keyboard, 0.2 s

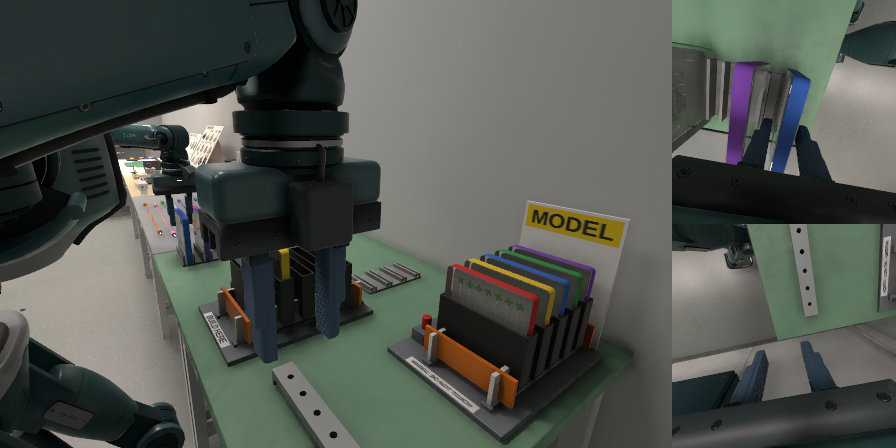R -26 144 217, 1 100 0, 83 0 55, 40. L -401 246 855, -1 100 -1, -84 -1 -55, 29. Base. Camera 358, 0 28 96, 100 -1 0

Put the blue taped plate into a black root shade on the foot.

L> x29
